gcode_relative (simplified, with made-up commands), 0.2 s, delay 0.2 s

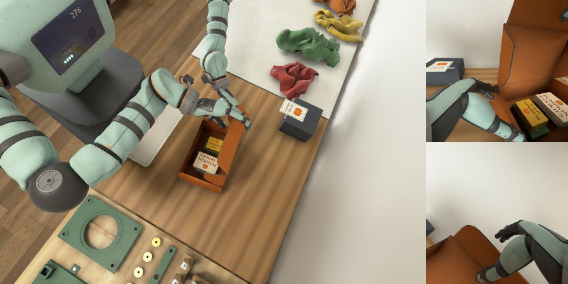R 552 19 253, 64 9 -76, 76 11 64, 66, tips 13 2 105, 18 80 106, 3 82 105. L 497 106 73, 10 -74 -66, -99 -16 2, 79, tips 20 7 105, 23 -85 106, 3 -84 105. Base. Camera 607 -256 780, -14 36 -92, 87 48 6

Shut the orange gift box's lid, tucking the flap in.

T1 G91 G1 X15.5 Y2.5 Z18.9 A-1.4 B10.6 C-0.1 S74.3
T2 G91 G1 X0.0 Y0.0 Z0.0 A0.0 B0.0 C0.0 S63.8
T2 M100 (thumb) 0.1 1.0 -0.1
T2 M100 (index) 0.0 -1.1 0.0
